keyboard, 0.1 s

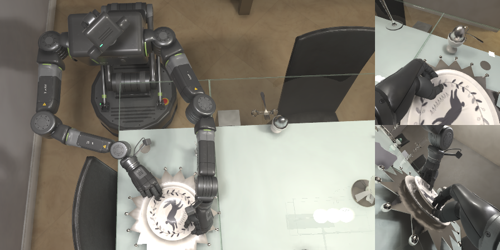R -117 1337 197, 32 75 -57, 57 -64 -52, 2, tips 15 38 124, 24 55 125, 6 54 125, -10 43 56, -22 42 51. L 7 1340 75, -59 78 -20, -61 -27 74, 0, tips 16 -36 123, 16 -57 124, 7 -45 62, -10 -43 56, -22 -42 50. Camera 2131, 0 94 34, 100 0 0

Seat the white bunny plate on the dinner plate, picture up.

R> f2 x2 thumb 0 -4 1 index 0 2 1 middle 1 2 1 L> d1 f1
